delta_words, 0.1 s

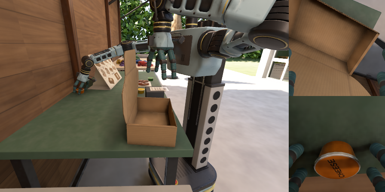R -466 320 967, -37 93 3, -8 0 -100, 84, tips 19 -50 131, 19 50 131, -19 50 131, -19 -50 131. L 58 95 509, 0 100 0, 37 0 -93, 112, tips 19 66 131, 19 -66 131, -19 -66 131, -19 65 131. Base. Camera 1122, 0 35 94, 100 -1 0

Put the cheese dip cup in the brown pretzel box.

R right 1 away 2t500500500i500500500m500500500r500500500 L tipaway 0t500500500i500500500m500500500r500500500 B500500500
